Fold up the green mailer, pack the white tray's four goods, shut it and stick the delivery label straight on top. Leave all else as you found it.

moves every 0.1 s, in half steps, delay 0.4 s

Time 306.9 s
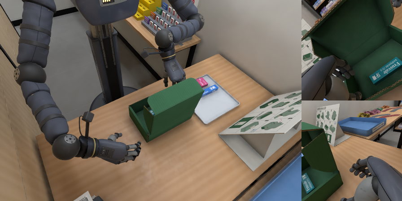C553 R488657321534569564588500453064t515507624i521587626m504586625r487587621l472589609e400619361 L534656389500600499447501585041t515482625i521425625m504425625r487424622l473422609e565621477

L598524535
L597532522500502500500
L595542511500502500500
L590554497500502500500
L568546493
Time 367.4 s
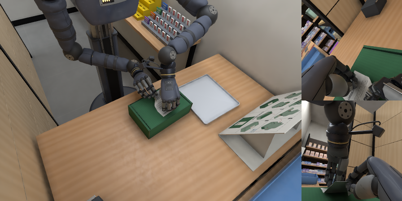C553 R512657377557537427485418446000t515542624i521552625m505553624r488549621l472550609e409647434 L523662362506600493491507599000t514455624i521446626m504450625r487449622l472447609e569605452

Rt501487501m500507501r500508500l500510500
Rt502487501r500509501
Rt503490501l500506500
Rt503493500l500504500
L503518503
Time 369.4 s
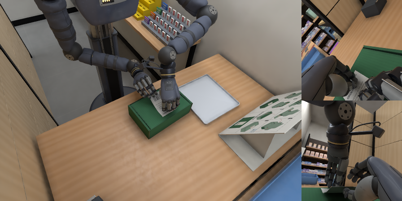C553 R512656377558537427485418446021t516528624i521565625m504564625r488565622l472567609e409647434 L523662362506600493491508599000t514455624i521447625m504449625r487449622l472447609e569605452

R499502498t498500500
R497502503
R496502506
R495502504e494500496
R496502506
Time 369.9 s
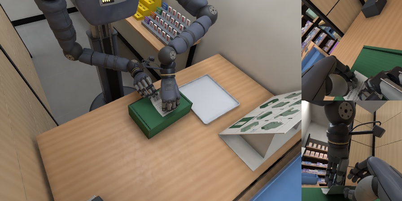C553 R512656377558537427485418446021t516528624i521565625m504564625r488565622l472567609e409647434 L523662362506600493491508599000t514455624i521447625m504449625r487449622l472447609e569605452

R496502506t500501500
R496504506
R495504504
R497502503
hold
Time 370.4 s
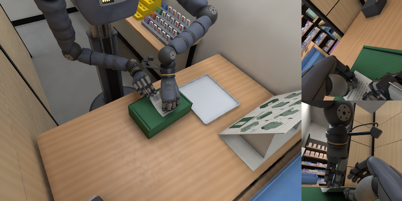C553 R510657379558537427485418446021t514528625i521565625m504564625r488565622l472567609e408647434 L523662362506600493491508599000t514455624i521447625m504449625r487449622l472447609e569605452

hold
hold
R485500518503500501500
R469496539503500503500t500496500i500504500m500504500r500504500l500504500
R472494534503496508500t500494500i500505500m500506500r500505500l500505500
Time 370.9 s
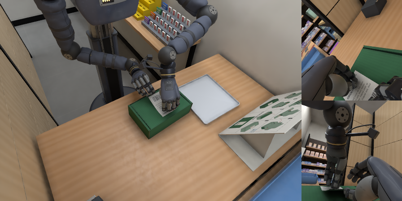C553 R509657380557537427485418446020t515529624i521565625m504564625r488565622l472567609e406647435 L523662362506600493491508599000t514455624i521447625m504449625r487449622l472447609e569605452

R480492516500490511500 L503514503
R480490497495484517500 L499500509
R474490486491478522500 L493484517
R463486475490474525500e423486457 L480482528i500507497
R453484470490474525500t500496500i500504500m500503500r500504500l500504500e417480453 L469492539
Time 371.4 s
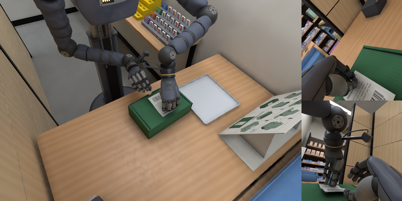C553 R504656387558541429489418444029t515525625i521569625m504569625r488569622l472571609e398645439 L523662362506600493491508599000t514455624i521446626m504449625r487449622l472447609e569605452

R449484465492478524500t500488500i500512500m500512500r500511500l501511500e422474456 L477510530
R449486459495484523500t500485500i500515500m500515500r500515500l501514500e431470463 L490518514
R448486444502500518500e450476486 L499524504
R445486430509514514500l500504500e472484504 L500522500
R444488422513518512500i500501500l500501500e482490502 L501518502i499506498
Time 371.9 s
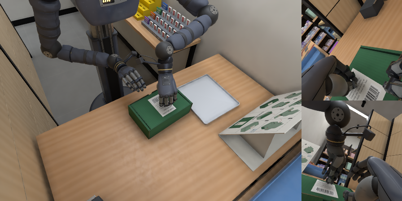C553 R494653381562549439519415452036t515521624i521572625m504572625r488572622l472575609e378641429 L518660369506600494491507599000t515455624i521446625m504450625r487449622l472447609e570606455

R448490421510518511500e485492488 L501516502
R469496449506512506500e492496488 L501502502
R491500482e499500496 L498486505
R499500498e503502501 L488480519
Re501500502 L477482532
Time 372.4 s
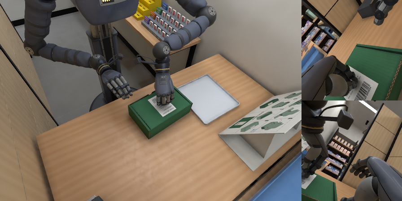C553 R479649364551561439529422445063t514508624i521585625m504586625r488586622l473588609e369636426 L518663370506600493491508599000t514454624i521446625m504449625r487449622l472447609e569608455

L475498532
L479512525
L488518515
L498518505
L500520500t501494498i500505498m500502499
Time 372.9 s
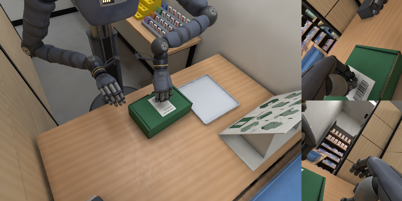C553 R476649360547563439529423443063t514508624i521585625m504586625r488586622l473588609e368636425 L515660374506600494491507599000t514454624i521446626m504449625r487449622l472447609e570607456

L500520500t501498499i500503499m500501500
Lt502494498i500504499m500502499
R501502497501500502500 Lt502491497i499506498m501504499
L501508502e503494497
L501494502m501503499r500499500
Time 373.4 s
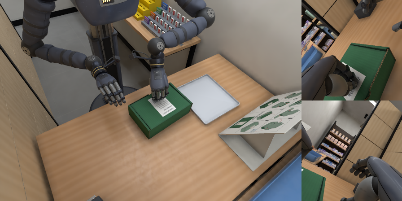C553 R476649360547563439529423443063t514508624i521585625m504586625r488586622l473588609e368636426 L512663377506600493491507599000t514455624i521447625m504449625r487449622l472447609e569610458

L503480501t501499498i500500499m500496499r500494501l499494501
L505466502t500515501i500488500m500487501r500486501l498485501
L512460509t501520501i500483501m500478501r500476501l500478500
L522458515t500524501i500483500m500485500r500482499
L536458523i500489500m500488499l502490499
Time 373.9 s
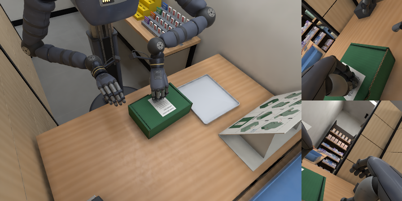C553 R476649360547564439529423443063t514508624i521585625m504586625r488586622l473588609e368636426 L512662377506600494491506599000t515455624i521446626m504450626r487449622l472447609e570608457

L547454530l501496499
L554452538i500498500e541452555
L560452542
L565452545
L562456542
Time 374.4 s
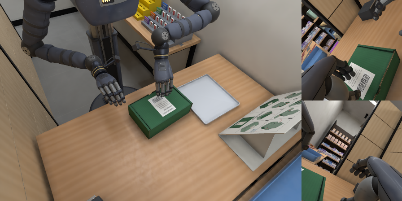C553 R476649360547564439529423443063t514508624i521585625m504586625r488586622l473588609e368636425 L519651382506600494491507599038t515480624i521426626m504427625r487425622l473423610e576601464

L537474525
L511492507
hold
hold
hold
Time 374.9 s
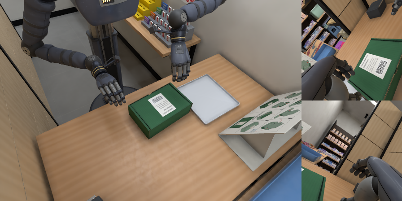C553 R476649360547564439529423443063t514508624i521585625m504586625r488586622l473588609e368636425 L534639392506600494491507599041t515481624i521425626m504425625r487425622l473422609e584590480

hold
hold
R499498503
hold
hold
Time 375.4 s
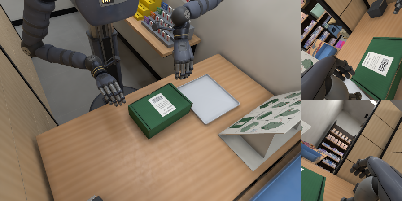C553 R476649360547564439529423443063t514508624i521585625m504586625r488586622l473588609e368636425 L535638393506600494491506599041t515481624i521425626m504425625r487425622l473422609e584589481

R500500500
hold
L493514481498500501500
L483540447494496502500
L477560423490492501500
L475566420488490502500e468554439
